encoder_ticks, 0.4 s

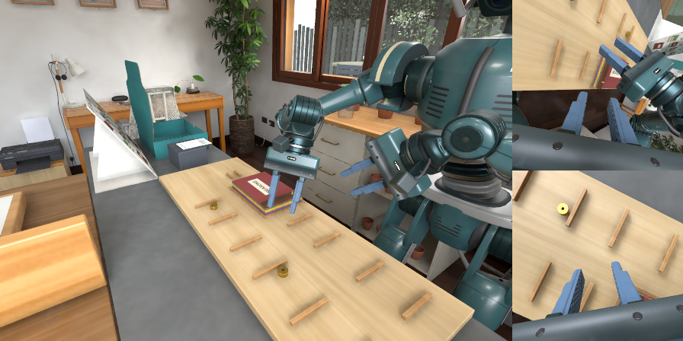R joints 52 43 -51 115 -125 93 18, 479 -172 93, 35 12 -93, 60 -79 13, 40. L joints 67 32 -70 119 -105 56 91, 389 -65 171, 12 -76 -64, 10 -63 77, 30. Torso joints 432. Base. Camera 809 232 423, -49 -76 -43, -84 55 -1
2639,2543,1464,3362,627,3103,2247,40,2810,2413,1255,3406,856,2680,3084,30,432,0,0,2048

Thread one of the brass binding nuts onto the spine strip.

2727,2441,1409,3216,685,3139,2048,40,2806,2429,1259,3417,859,2679,3083,30,432,0,0,2048
